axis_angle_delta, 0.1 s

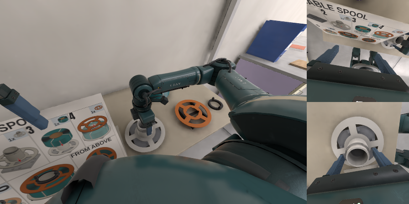R 342 -114 81, -1 1 -100, -100 -1 1, 85. L 300 170 314, 0 0 -100, 0 -100 0, 110. Base. Camera 101 -37 486, 62 -32 -72, -46 -89 0

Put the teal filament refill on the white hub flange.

right position: 0.0 -0.1 1.2; rotation: 0.51 0.84 -0.20 0.1
left position: 0.0 0.0 0.0
base: 0.0 0.0 0.0
